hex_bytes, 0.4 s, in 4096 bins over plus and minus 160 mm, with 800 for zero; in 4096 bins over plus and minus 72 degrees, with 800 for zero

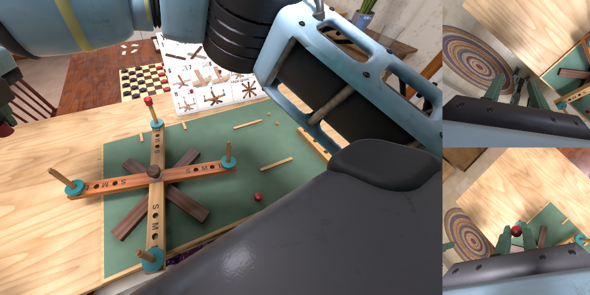R -358 205 208, -42 90 8, 17 -1 99, 22. L -405 288 -48, 1 100 1, 64 -1 77, 49. Base. Head -30 51. Camera 1312, 0 78 63, 100 0 0

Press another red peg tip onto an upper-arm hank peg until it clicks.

67C7CCB4C80B8007D8E2B8008008008008008008DB800800800800800
